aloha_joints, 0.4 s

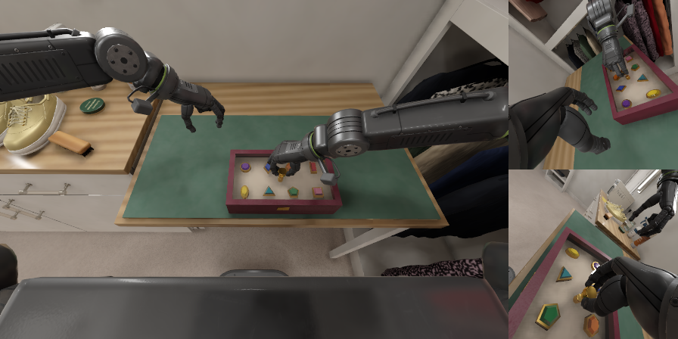R joints 109 49 -125 130 73 -30 15, 395 -76 101, 5 0 -100, 32 95 1, 17, tips 13 23 104, 21 52 105, 5 54 105, -8 36 47, -18 35 43. L joints 114 54 -112 114 112 -46 -18, 467 119 202, 0 0 -100, -34 94 -1, 50, tips 13 -8 105, 20 -70 106, 5 -71 105, -8 -34 55, -18 -33 50. Torso joints 742. Base. Head 0 57. Camera 124 0 538, 54 0 -84, 0 -100 0
[1.984, 0.940, -1.955, 1.996, 1.957, -0.802, -0.312, 0.62, 0.013, -0.008, 0.105, 0.020, -0.070, 0.106, 0.005, -0.071, 0.105, -0.008, -0.034, 0.055, -0.018, -0.033, 0.050, 1.895, 0.857, -2.180, 2.275, 1.276, -0.518, 0.262, 0.21, 0.013, 0.023, 0.104, 0.021, 0.052, 0.105, 0.005, 0.054, 0.105, -0.008, 0.036, 0.047, -0.018, 0.035, 0.043, 0.742, 0.000, 0.000, 0.000, -0.001, 1.000]

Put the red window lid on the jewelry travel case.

[1.983, 0.938, -1.954, 1.993, 1.959, -0.802, -0.314, 0.62, 0.012, -0.008, 0.105, 0.020, -0.071, 0.106, 0.005, -0.071, 0.105, -0.008, -0.034, 0.055, -0.018, -0.033, 0.049, 1.893, 0.855, -2.187, 2.262, 1.300, -0.512, 0.236, 0.20, 0.013, 0.023, 0.104, 0.021, 0.053, 0.106, 0.005, 0.054, 0.105, -0.009, 0.035, 0.047, -0.018, 0.034, 0.044, 0.742, 0.000, 0.000, 0.000, -0.001, 1.000]
